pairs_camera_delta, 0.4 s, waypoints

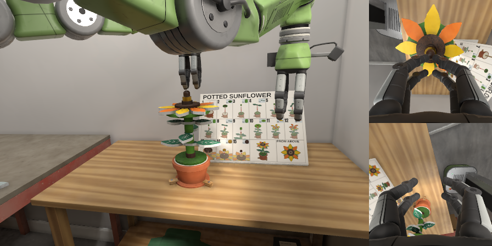R 247 -28 515, 7 96 26, -48 26 -84, 49, tips 18 -33 147, 18 32 147, -18 32 146, -18 -32 147. L 23 -123 703, 7 96 26, 22 -27 94, 5, tips 19 11 146, 18 -10 147, -18 -12 146, -18 12 146. Base. Camera 402, -7 -96 -26

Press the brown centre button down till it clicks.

R: position x=+0 y=+0 z=+0 rotation rx=+0.2 ry=+0.0 rz=+0.1 thumb thumb_x=+0 thumb_y=+0 thumb_z=+0 index index_x=+0 index_y=+1 index_z=+0 middle middle_x=+0 middle_y=-1 middle_z=+0 ring ring_x=+0 ring_y=+0 ring_z=+0 | L: position x=+1 y=+8 z=+2 rotation rx=+0.1 ry=+0.5 rz=+0.1 grip=-5 thumb thumb_x=+0 thumb_y=-11 thumb_z=-4 index index_x=+0 index_y=+16 index_z=-7 middle middle_x=+0 middle_y=+16 middle_z=-6 ring ring_x=+0 ring_y=-16 ring_z=-6 | base forward=+0 left=+0 turn_left=+0.1
